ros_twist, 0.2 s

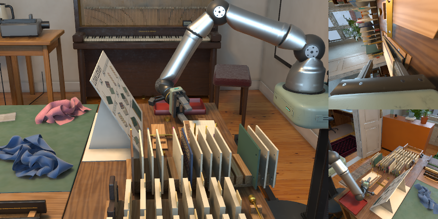R 528 148 61, -34 91 -24, 0 -26 -97, 61. Base. Camera 689 1434 575, -5 -93 -35, -100 6 1

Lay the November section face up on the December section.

twist: {linear: {x: -0.002, y: -0.009, z: -0.002}, angular: {x: 0.00, y: 0.00, z: 0.00}}
gripper: {position: 0.061}
cmd_vel: {linear: {x: 0.000, y: 0.000}, angular: {z: 0.00}}
